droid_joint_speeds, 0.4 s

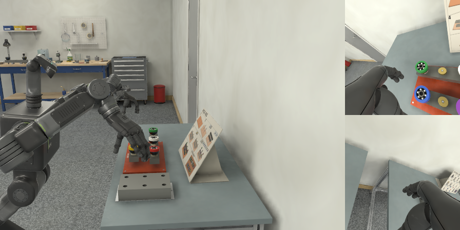R joints 135 71 -98 101 -103 95 -128, 473 -431 321, 0 0 -100, 88 -47 0, 96, tips 15 -12 123, 21 106 124, 4 106 125, -13 107 122, -28 104 102. L joints 121 78 -92 120 68 -103 80, 424 415 233, 0 0 -100, -70 -71 0, 90, tips 15 6 124, 24 -99 125, 7 -99 125, -10 -40 66, -21 -39 59. Torso joints 226. Base. Camera 535 -1391 706, 7 96 -26, 100 -8 -1

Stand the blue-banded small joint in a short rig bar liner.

done
